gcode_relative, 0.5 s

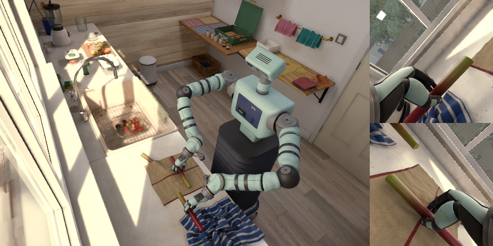R 507 -2 939, 0 0 -100, 100 -2 0, 16, tips 13 24 105, 18 53 106, 3 53 105. L 600 248 992, 26 0 -97, -97 1 -26, 17, tips 13 -22 105, 18 -52 105, 4 -52 105. Base. Camera 966 701 2063, -41 -62 -67, -86 51 6

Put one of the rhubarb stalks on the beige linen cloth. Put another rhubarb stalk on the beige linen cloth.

T1 G91 G1 X-1.0 Y1.2 Z-7.3 A0.0 B0.0 C0.0 S1.5
T1 M100 (thumb) -0.5 -3.1 0.7
T1 M100 (index) 0.7 2.9 0.8
T1 M100 (middle) -0.1 1.2 0.3
T2 G91 G1 X0.0 Y0.0 Z0.0 A0.0 B0.0 C0.0 S2.4
